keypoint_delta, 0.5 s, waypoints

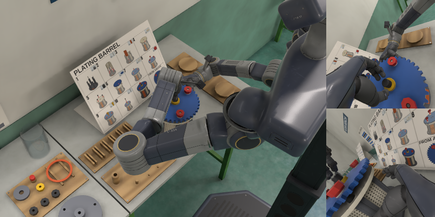R 87 1245 1036, -25 14 -96, -97 0 25, 96, tips 15 -19 120, 21 112 121, 4 112 122, -13 113 118, -28 108 100. L 69 1124 955, -1 100 1, -14 1 -99, 27, tips 15 -26 124, 24 -68 125, 6 -68 125, -10 -39 64, -21 -39 59. Base. Camera 1331, 2 78 62, 100 -2 0

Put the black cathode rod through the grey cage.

R546468558500500500500500500t500500500i500500500m500501500r500499500l500502499 L470462408501501500501501500t500500500i500501500m500500500r500499502l500500501 B500500500
